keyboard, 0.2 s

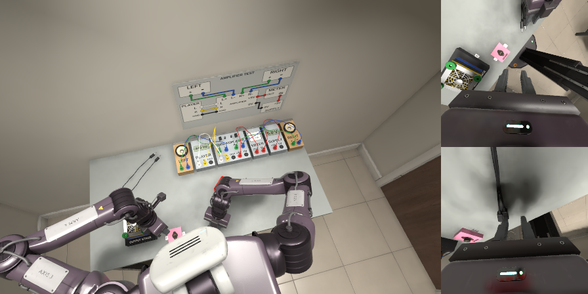R -25 1236 187, -16 90 -41, 93 0 -37, 27. L -218 1021 155, 26 96 -13, 73 -29 -63, 27. Base. Camera 2067, 0 89 45, 100 0 0

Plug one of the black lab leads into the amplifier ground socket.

R> f5
